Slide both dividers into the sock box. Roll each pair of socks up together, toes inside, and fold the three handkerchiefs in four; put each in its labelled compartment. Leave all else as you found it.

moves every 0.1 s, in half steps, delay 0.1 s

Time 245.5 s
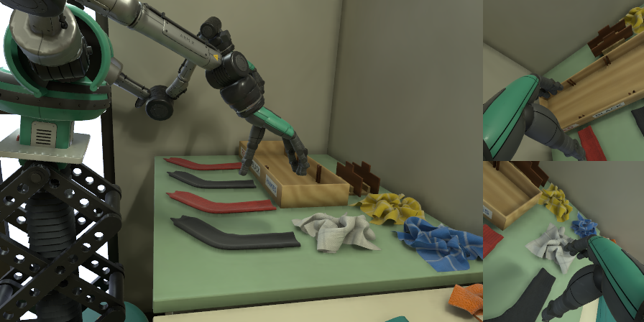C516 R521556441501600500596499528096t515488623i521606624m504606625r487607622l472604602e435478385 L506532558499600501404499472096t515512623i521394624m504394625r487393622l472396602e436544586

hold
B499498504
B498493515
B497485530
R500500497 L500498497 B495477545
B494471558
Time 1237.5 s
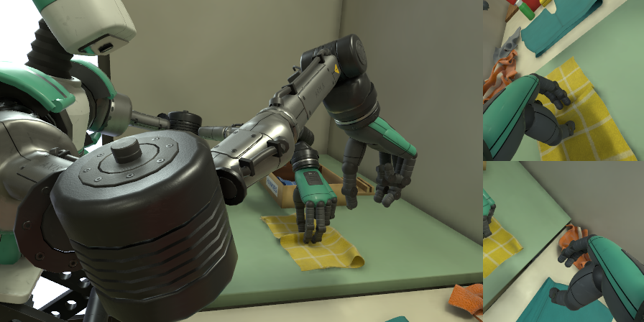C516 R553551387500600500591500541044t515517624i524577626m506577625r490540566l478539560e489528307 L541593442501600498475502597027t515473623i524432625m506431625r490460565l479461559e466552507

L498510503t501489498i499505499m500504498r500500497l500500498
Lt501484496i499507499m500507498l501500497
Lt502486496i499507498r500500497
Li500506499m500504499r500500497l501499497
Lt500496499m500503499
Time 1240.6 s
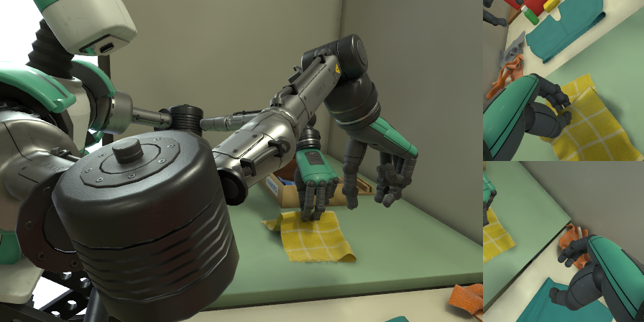C516 R553551387500600500591500541044t515517624i524577626m506577625r490540566l478539560e489528307 L541581442500600500475500597000t517456621i524442624m506442624r490457556l478458551e467548508

R500500500 L498468499
L498468499502502501500
L497468500
L497466500
L497468500e503480502
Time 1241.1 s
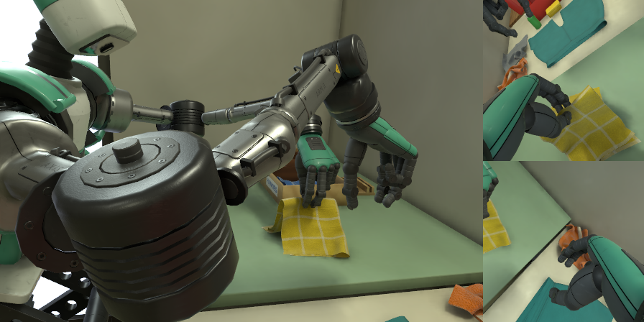C516 R553551386500600500591500541044t515517624i524577626m506577625r490540566l478539560e489528307 L540573442499600500476500597000t517456621i524442624m506442624r490457556l478458551e469545507

L500468500
L500468500
L498468499
L498468499
L497468500
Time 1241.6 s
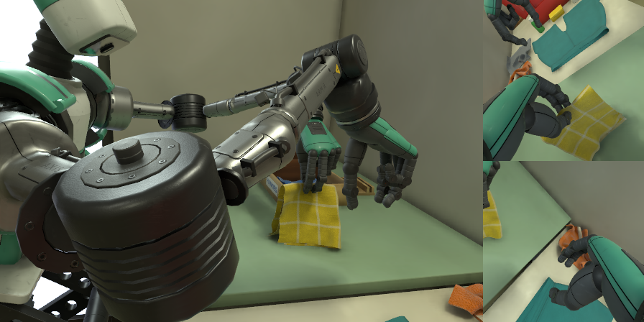C516 R553551387500600500591500541044t515517624i524577626m506577625r490540566l478539560e489528307 L540565442499600500476500597000t517456621i524442624m506442624r490457556l478458551e470540507

L497470500
L498480499
hold
L500498500
hold
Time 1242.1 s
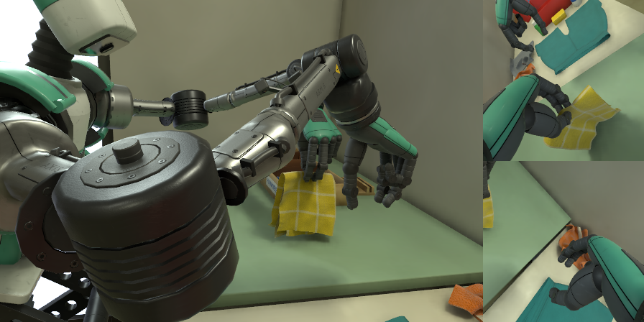C516 R553551386500600500591500541044t515517624i524577626m506577625r490540566l478539560e489528307 L540560442499600500475500597000t517456621i524442624m506442624r490457556l478458551e470538507

hold
hold
hold
hold
hold
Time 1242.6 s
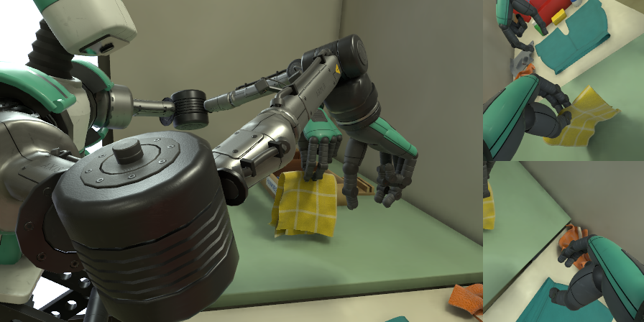C516 R553551387500600500591500541044t515517624i524577626m506577625r490540566l478539560e489528307 L540559442499600500475500597000t517456621i524442624m506442624r490457556l478458551e470538507

hold
hold
hold
hold
hold
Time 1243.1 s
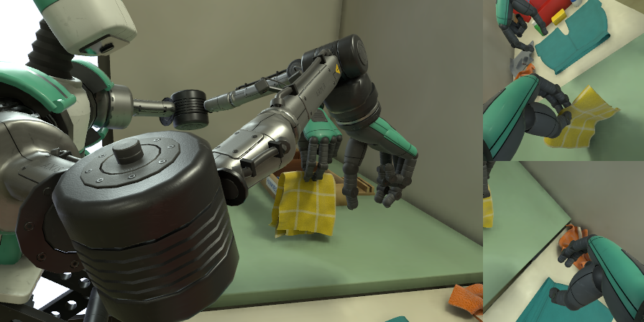C516 R553551387500600500591500541044t515517624i524577626m506577625r490540566l478539560e489528307 L540559442499600500476500597000t517456621i524442624m506442624r490457556l478458551e470538507

hold
hold
hold
hold
L489498519501486498500
L478498536501472498500
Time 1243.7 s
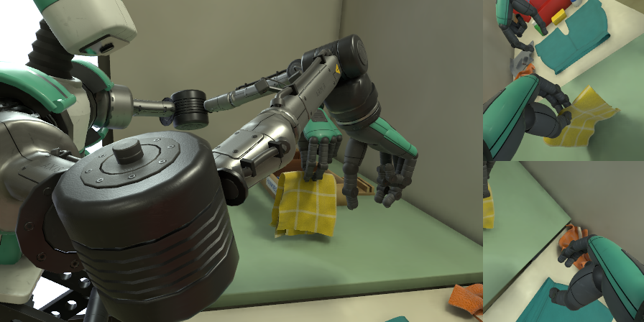C516 R553551386500600500591500541044t515517624i524577626m506577625r490540566l478539560e489528307 L540559442499600500475500597000t517456621i524442624m506442624r490457556l478458551e470538507

L470496547500462500500
L470496547499462502500
L471496546500464500500
L471498546500464500500e446492547
L471498546500464500500
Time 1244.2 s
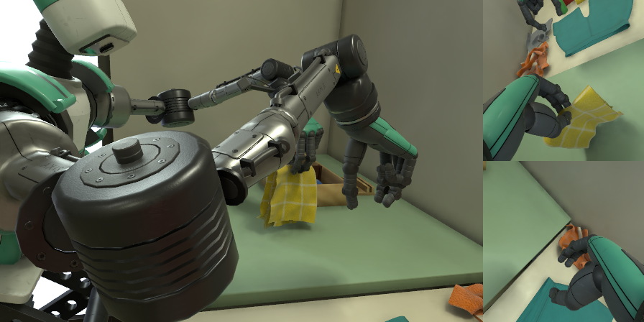C516 R553551387500600500591500541044t515517624i524577626m506577625r490540566l478539560e489528307 L533559454500600501447499585000t517456621i524442624m506442624r490457556l478458551e460539518

L472496549500464500500
L473498547500464500500
L473496547500462500500
L471496546500462500500
L471496546500464500500
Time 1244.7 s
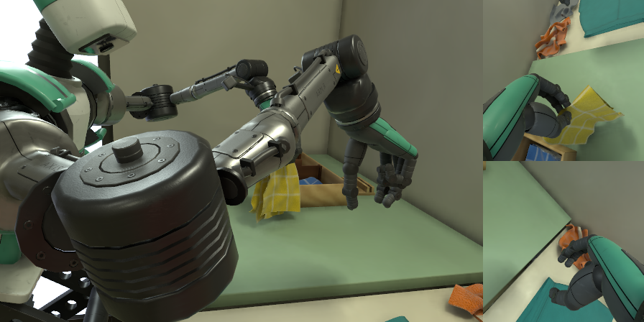C516 R553551387500600500591500541044t515517624i524577626m506577625r490540566l478539560e489528307 L526558465500600500422500563000t517456621i524442624m506442624r490457556l478458551e446537528

L477498548500466500500
L482498549500468503500
L484500548500470503500
L486500547500470500500
L486500549500470500500
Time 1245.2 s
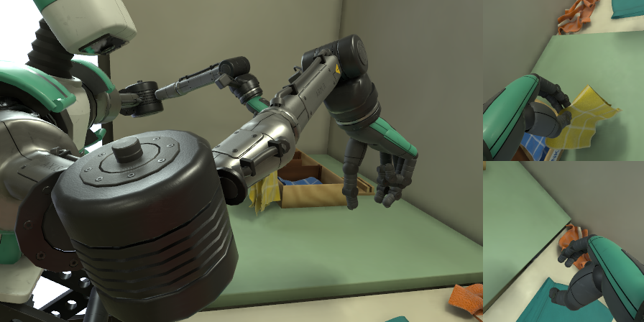C516 R553551386500600500591500541044t515517624i524577626m506577625r490540566l478539560e489528307 L521558477499600500408499538000t517456621i524442624m506442624r490457556l478458551e435535533

L484498548500470500500
L484498548502468501500
L484500548502468501500
L484500548500470500500
L484500548500470500500
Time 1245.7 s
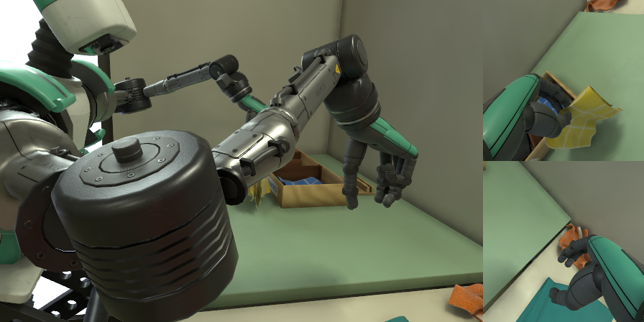C516 R553551386500600500591500541044t515517624i524577626m506577625r490540566l478539560e489528307 L517558489499600500401499512000t517456621i524442624m506442624r490457556l478458551e425534536

L484498548500470500500
L486498549502468501500
L486500547502468501500
L487500545500472500500
L490500530500482500500
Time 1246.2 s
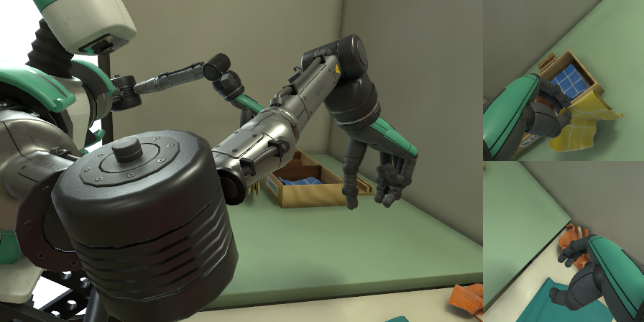C516 R553551387500600500591500541044t515517624i524577626m506577625r490540566l478539560e489528307 L513558501499600500401499485000t517456621i524442624m506443623r490457556l478458551e418532537

hold
hold
hold
hold
hold
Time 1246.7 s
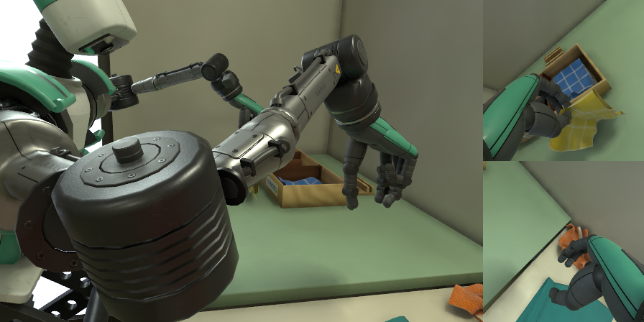C516 R553551386500600500591500541044t515517624i524577626m506577625r490540566l478539560e489528307 L512558504499600500402499480000t517456621i524442624m506443623r490457556l478458551e416532537

hold
hold
hold
hold
hold
